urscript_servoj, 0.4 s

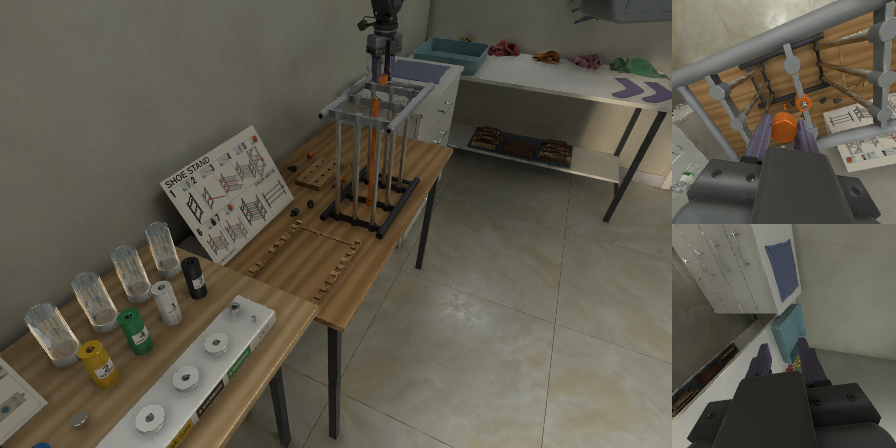R joints 2 55 -2 121 -48 -13 -28, 520 -253 468, 67 55 -50, 37 34 87, 40. L joints 29 118 -105 60 -26 53 -98, -57 865 452, 0 -1 -100, -35 94 -1, 35. Torso joints 625. Base. Camera -1233 1276 862, 76 -18 -62, -22 -98 0
servoj([0.0398, 0.9595, -0.0330, 2.1034, -0.8335, -0.2182, -0.4943]) # right
rq_move(147) # right
servoj([0.5109, 2.0589, -1.8395, 1.0454, -0.4541, 0.9222, -1.7145]) # left
rq_move(161) # left
set_torso([0.625])
set_base([0.000, 0.000, 0.0000])

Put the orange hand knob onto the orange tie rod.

servoj([0.0400, 0.9591, -0.0334, 2.1034, -0.8331, -0.2191, -0.4946]) # right
servoj([0.6361, 1.9671, -2.0295, 0.8673, -0.3841, 0.9944, -1.7182]) # left
rq_move(178) # left
